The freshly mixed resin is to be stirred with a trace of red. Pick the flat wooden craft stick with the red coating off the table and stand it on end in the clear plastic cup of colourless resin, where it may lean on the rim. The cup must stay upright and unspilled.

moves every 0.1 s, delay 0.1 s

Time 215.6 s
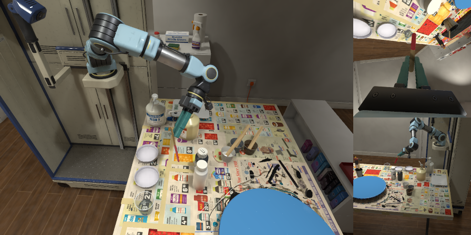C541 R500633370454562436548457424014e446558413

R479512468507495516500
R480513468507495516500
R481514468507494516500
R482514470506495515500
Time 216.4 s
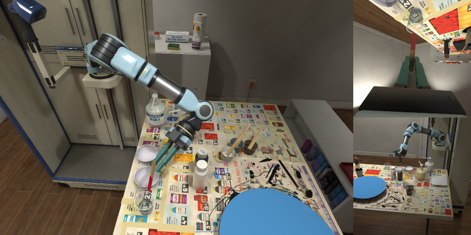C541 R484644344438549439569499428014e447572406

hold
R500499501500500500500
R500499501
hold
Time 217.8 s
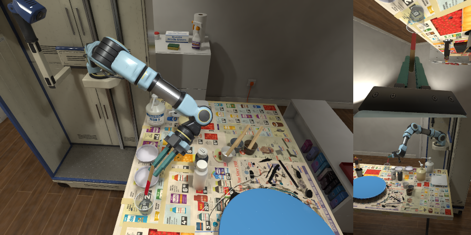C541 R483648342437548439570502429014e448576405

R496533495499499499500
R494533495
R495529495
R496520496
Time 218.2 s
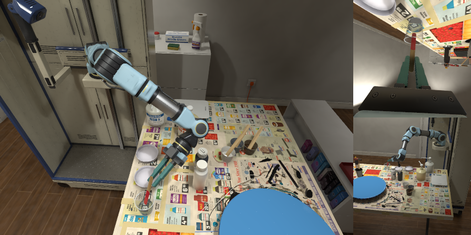C541 R481662340437548438571501429014e449585402

R497513498
hold
R499501500
hold
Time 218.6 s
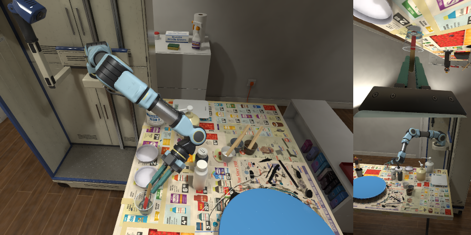C541 R481667339438548438571501429014e449587402

hold
hold
R500499501500500500523
hold
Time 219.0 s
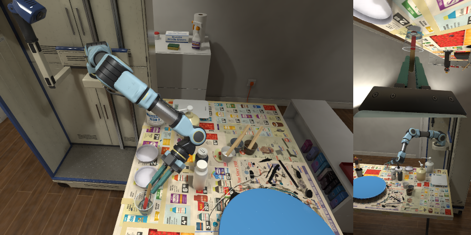C541 R480667339438548438571501429014e449587402

hold
hold
hold
hold
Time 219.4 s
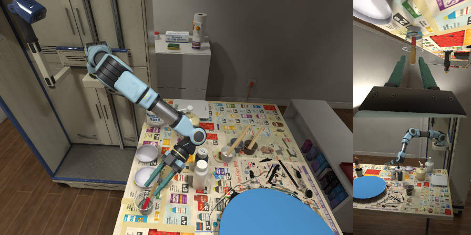C541 R481667339438548438571501429037e449587402

R500498501500500500504
R503493504
R507486509500500500530
R509475515
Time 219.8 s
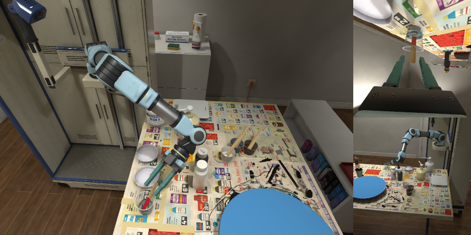C541 R481666339438548438571501429041e449586402

R508466519500500500531
R506462520
R504464519
R501468515
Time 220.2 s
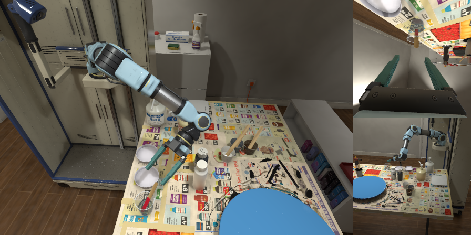C541 R485654346438548438571501430076e449577405

R500475511e501477511
R500485507e503485509
R500494503e502495504
hold
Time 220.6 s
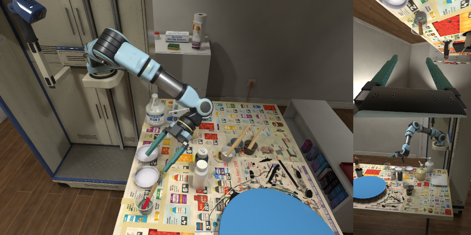C541 R485643352438548438571501429080e449567409

hold
hold
hold
hold
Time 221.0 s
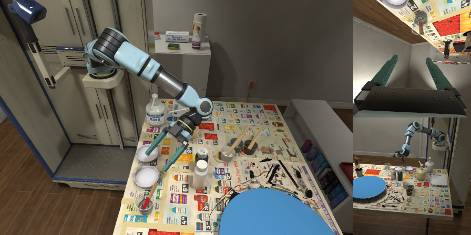C541 R485643352438548438571502429080e449568409

hold
hold
hold
hold
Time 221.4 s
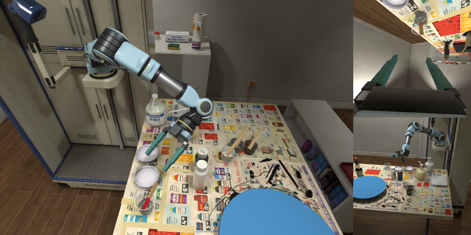C541 R485643352438548438571502429080e449568409

hold
hold
hold
hold
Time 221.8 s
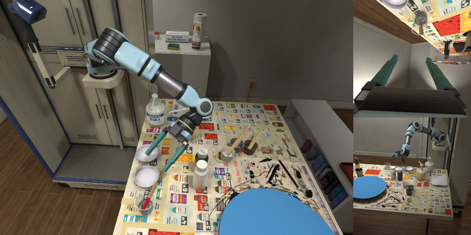C541 R485643352438548438571502429080e449568409

hold
hold
hold
hold
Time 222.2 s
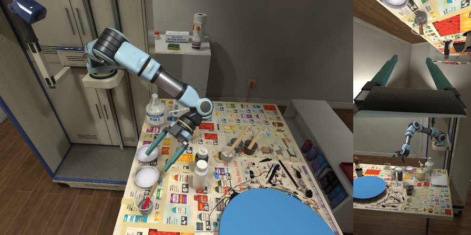C541 R485643352438548438571502429080e449568409

done
